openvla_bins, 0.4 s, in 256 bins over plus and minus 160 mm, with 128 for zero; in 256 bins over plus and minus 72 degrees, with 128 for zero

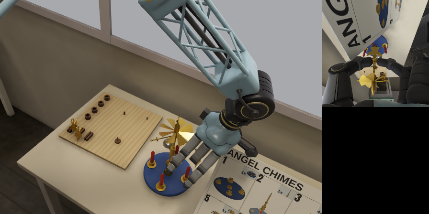R 115 132 792, -28 56 78, -63 50 -59, 9, tips 0 -19 158, 30 101 173, 0 13 160, -30 109 170. Camera 852, 9 -71 -70

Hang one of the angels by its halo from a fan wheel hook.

119 125 130 127 130 128 0 128 128 128 128 128 128 128 128 128 128 128 128
